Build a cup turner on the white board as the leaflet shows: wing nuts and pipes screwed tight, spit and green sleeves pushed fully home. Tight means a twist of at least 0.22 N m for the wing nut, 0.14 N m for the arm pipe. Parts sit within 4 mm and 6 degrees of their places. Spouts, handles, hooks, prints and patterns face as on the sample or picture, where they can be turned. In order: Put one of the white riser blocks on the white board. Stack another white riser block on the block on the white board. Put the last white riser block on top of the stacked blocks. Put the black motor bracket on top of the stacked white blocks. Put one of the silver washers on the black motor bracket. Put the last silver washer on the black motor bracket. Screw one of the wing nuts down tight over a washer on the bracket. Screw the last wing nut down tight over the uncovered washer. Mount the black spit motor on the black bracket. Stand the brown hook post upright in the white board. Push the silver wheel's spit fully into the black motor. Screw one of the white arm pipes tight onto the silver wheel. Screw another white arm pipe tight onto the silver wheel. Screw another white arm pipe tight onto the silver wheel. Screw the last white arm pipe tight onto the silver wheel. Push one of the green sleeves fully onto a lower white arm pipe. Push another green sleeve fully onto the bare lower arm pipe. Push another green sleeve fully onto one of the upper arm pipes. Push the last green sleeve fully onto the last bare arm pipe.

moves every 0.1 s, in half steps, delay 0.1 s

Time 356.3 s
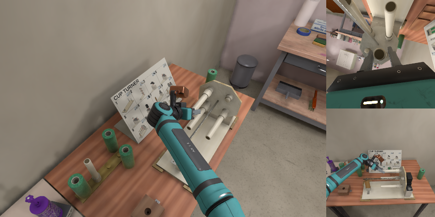C549 R543676404570551549429549551041

R512498514427544490500
R506496510435540490500
R502496506451534493500
R495500504469522495500
R494510502
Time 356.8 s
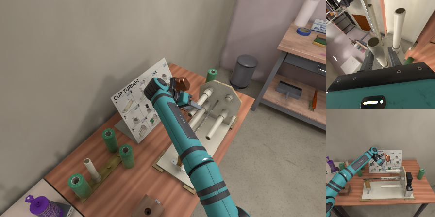C549 R545676407581559505444573539041

R505520496
R519528486499502498500
R532536479
R535536477
R532520479
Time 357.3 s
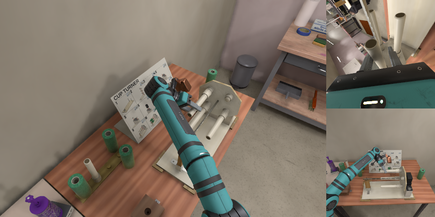C549 R547680406582558496448577537042

R522498486
R494470502
R466450519
R456460523
R466486519
